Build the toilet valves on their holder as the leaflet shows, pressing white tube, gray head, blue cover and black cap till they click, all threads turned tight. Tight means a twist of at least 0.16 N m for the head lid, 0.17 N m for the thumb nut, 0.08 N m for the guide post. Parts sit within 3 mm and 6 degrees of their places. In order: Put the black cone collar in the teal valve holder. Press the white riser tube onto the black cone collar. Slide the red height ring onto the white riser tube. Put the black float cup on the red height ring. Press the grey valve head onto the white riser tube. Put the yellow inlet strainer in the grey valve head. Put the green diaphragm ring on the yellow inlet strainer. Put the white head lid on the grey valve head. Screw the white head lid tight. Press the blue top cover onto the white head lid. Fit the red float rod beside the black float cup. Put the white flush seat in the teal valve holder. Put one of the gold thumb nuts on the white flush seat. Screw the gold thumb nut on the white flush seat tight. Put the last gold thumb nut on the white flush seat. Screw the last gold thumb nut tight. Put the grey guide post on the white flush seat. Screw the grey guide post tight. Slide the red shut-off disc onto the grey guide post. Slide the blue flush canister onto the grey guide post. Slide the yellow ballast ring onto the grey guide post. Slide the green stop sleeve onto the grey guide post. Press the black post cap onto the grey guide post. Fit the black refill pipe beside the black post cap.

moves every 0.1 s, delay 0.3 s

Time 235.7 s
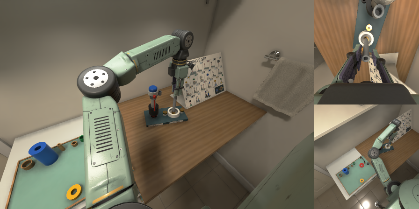C540 R522591385500600500440500580027e458547322

R500500499500441500500
R500501499500443500500e499502501
R500499500500443500500e500503502
R500500500500442499500
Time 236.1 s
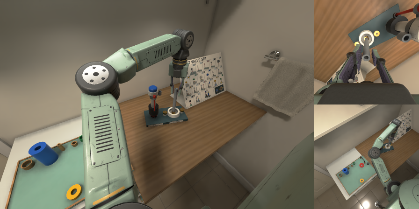C540 R522591384500600500400500509027e459545321

R500500500500443499500e499499499
R501500500500443500500e500501500
R501501500500442500500
R500500500500443500500e500502501
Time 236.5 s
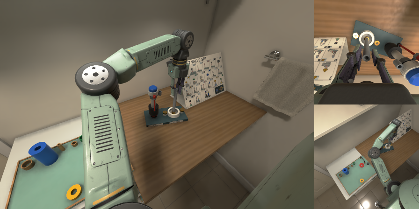C540 R522591384500600501426501433027e459545321

R500499500500443500500
R500500501500445499500
R501500500500465500500e502496499
R500500499
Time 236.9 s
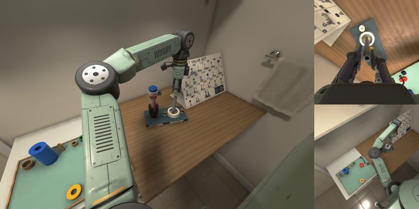C540 R522591384500600501499501400027e459545321

R500500500500498500500
hold
hold
R500500500500512500485
